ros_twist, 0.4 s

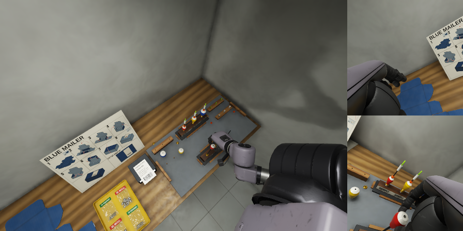R 191 -389 211, 4 -3 -100, 86 -51 5, 10, tips 15 29 124, 22 63 126, 5 44 66, -12 42 59, -27 39 54. L 450 340 395, 0 0 -100, -100 0 0, 96, tips 15 12 123, 26 -105 124, 5 -106 125, -16 -106 122, -40 -102 103. Base. Head -54 60. Camera 199 -54 987, 29 -40 -87, -81 -58 0

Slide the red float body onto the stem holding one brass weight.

right_twist: {linear: {x: 0.000, y: 0.001, z: -0.049}, angular: {x: 0.00, y: 0.00, z: 0.00}}
right_gripper: {position: 0.000}
right_thumb: {thumb_x: 0.000, thumb_y: 0.000, thumb_z: 0.000}
right_index: {index_x: 0.000, index_y: 0.000, index_z: 0.000}
right_middle: {middle_x: 0.000, middle_y: 0.000, middle_z: 0.000}
right_ring: {ring_x: 0.000, ring_y: 0.000, ring_z: 0.000}
right_little: {little_x: 0.000, little_y: 0.000, little_z: 0.000}
left_twist: {linear: {x: 0.000, y: 0.000, z: 0.000}, angular: {x: 0.00, y: 0.00, z: 0.00}}
left_gripper: {position: 0.096}
left_thumb: {thumb_x: 0.000, thumb_y: 0.000, thumb_z: 0.000}
left_index: {index_x: 0.000, index_y: 0.000, index_z: 0.000}
left_middle: {middle_x: 0.000, middle_y: 0.000, middle_z: 0.000}
left_ring: {ring_x: 0.000, ring_y: 0.000, ring_z: 0.000}
left_little: {little_x: 0.000, little_y: 0.000, little_z: 0.000}
cmd_vel: {linear: {x: 0.000, y: 0.000}, angular: {z: 0.000}}
head: {pan: 0.00, tilt: 0.00}
